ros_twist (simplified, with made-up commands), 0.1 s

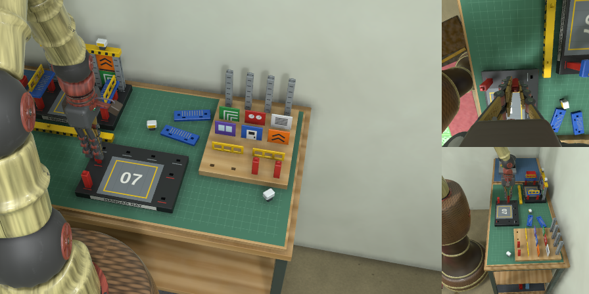R 498 103 91, 0 0 -100, 100 -4 0, 15. Base. Camera -283 -338 1094, 64 10 -76, 16 -99 1

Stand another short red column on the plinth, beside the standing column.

twist: {linear: {x: 0.000, y: 0.002, z: -0.035}, angular: {x: 0.00, y: 0.00, z: 0.00}}
gripper: {position: 0.007}
cmd_vel: {linear: {x: 0.000, y: 0.000}, angular: {z: 0.00}}
